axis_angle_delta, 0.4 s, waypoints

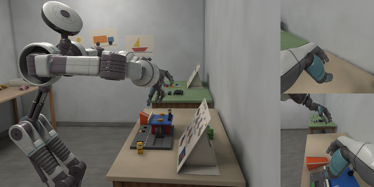R 626 189 182, -37 22 -90, 50 87 1, 71, tips 21 12 153, 30 103 154, 6 104 154. L 703 498 253, 48 -47 -74, -71 -71 -1, 50, tips 21 -23 153, 30 -93 155, 6 -93 155. Base. Camera 849 -1588 601, -17 97 -20, 99 16 -4

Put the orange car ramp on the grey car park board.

right position: -2.4 3.6 -1.3; rotation: -0.09 -0.25 0.96 25.6; thumb: 0.0 0.0 0.0; index: 0.0 0.0 0.0; middle: 0.0 0.0 0.0
left position: 0.0 0.0 0.0; gripper: 5.0; index: 0.0 0.0 0.0; middle: 0.0 0.0 0.0
base: 0.0 0.0 0.0
